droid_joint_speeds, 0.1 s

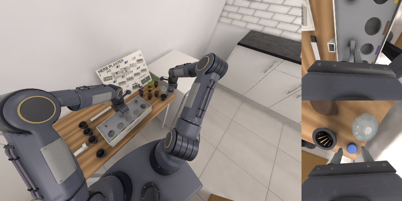R joints 43 39 15 86 -34 50 -58, 451 -474 32, 0 0 -100, 73 -68 0, 58. L joints -32 49 4 93 -25 52 -21, 430 -47 94, 0 0 -100, -96 -29 0, 12. Torso joints 506. Base. Camera 36 -39 710, 51 -30 -81, -50 -86 0

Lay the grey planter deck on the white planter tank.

[0.01, 0.08, -0.02, -0.01, -0.03, -0.07, -0.03, 0.47, 0.00, 0.00, 0.00, 0.00, 0.00, 0.00, 0.00, 0.74, 0.000, 0.000, 0.000, 0.00]
